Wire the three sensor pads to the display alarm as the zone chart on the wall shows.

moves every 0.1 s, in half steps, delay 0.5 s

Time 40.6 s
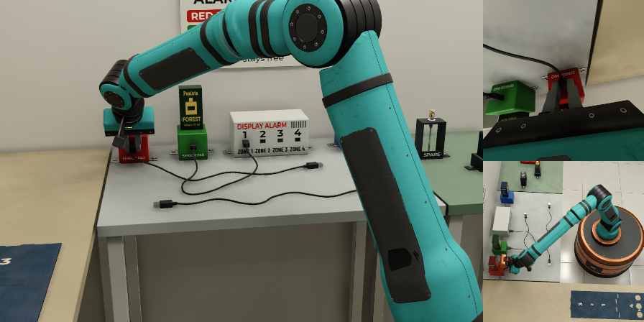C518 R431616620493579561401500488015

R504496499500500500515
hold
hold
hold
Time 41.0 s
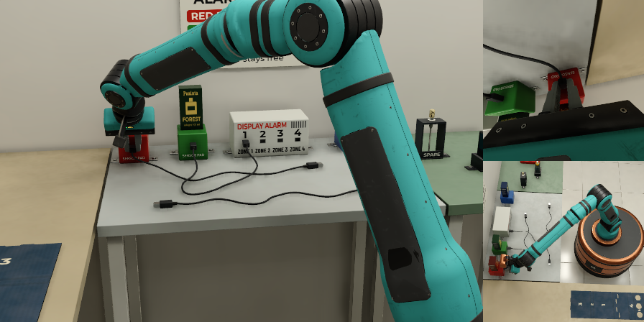C518 R431616620492579560401499488015

R501496496500502500500
R504482486500508500500
R511468473500514500500
R537452462500528500500
R568448456500542500500
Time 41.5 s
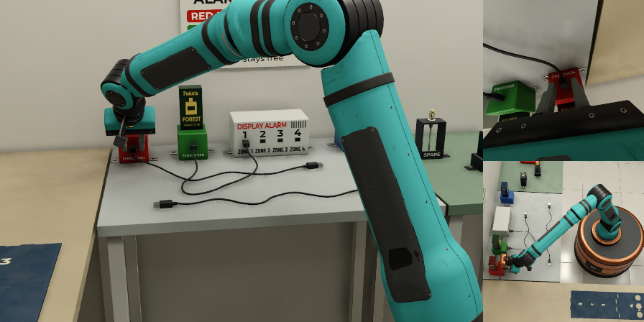C518 R431615620492579560401499487030

R610460466500554500500
R642478481500562500500
R662496494500564498500
R671502500498566498500
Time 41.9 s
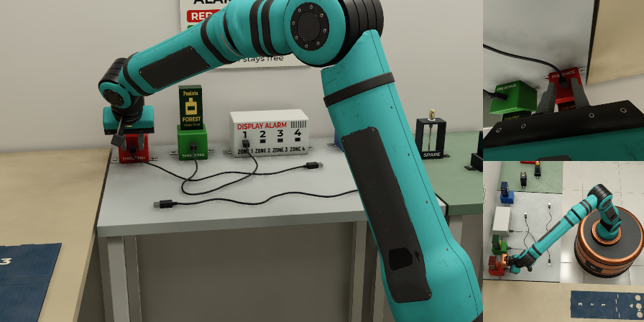C518 R432614618494579561400500491030

R672504500498566499500
R673504499499566498500
R671504499499566498500
R670504499499564498503
